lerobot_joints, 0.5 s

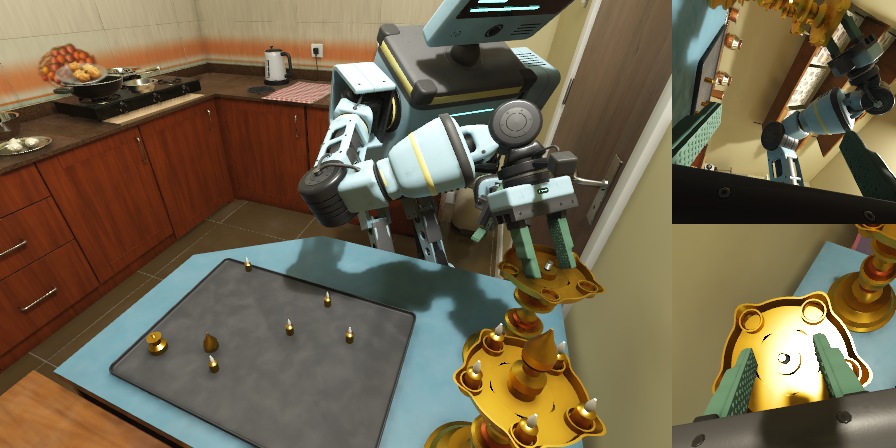R joints 104 38 -56 107 -132 97 58, 622 -208 246, 64 -3 -77, -7 -100 -1, 53. L joints 9 10 -31 130 -103 24 -154, 348 -37 121, 53 -82 21, 2 26 96, 110. Torso joints 379. Base. Camera 858 -633 578, -77 31 -56, 38 93 -1
{"right_j1.pos": 103.6, "right_j2.pos": 38.0, "right_j3.pos": -56.3, "right_j4.pos": 107.1, "right_j5.pos": -132.0, "right_j6.pos": 96.6, "right_j7.pos": 57.5, "right_grip.pos": 48, "left_j1.pos": 9.4, "left_j2.pos": 10.1, "left_j3.pos": -31.5, "left_j4.pos": 130.1, "left_j5.pos": -102.7, "left_j6.pos": 24.5, "left_j7.pos": -153.8, "left_grip.pos": 100, "t1.pos": 379.3, "forward.pos": 0.0, "left.pos": 0.0, "turn_left.pos": 0.0}

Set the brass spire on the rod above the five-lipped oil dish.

{"right_j1.pos": 108.4, "right_j2.pos": 41.5, "right_j3.pos": -52.9, "right_j4.pos": 109.6, "right_j5.pos": -124.2, "right_j6.pos": 103.2, "right_j7.pos": 58.0, "right_grip.pos": 48, "left_j1.pos": 9.4, "left_j2.pos": 9.9, "left_j3.pos": -31.6, "left_j4.pos": 130.1, "left_j5.pos": -103.1, "left_j6.pos": 24.6, "left_j7.pos": -153.6, "left_grip.pos": 100, "t1.pos": 379.1, "forward.pos": -0.1, "left.pos": 0.0, "turn_left.pos": 0.0}
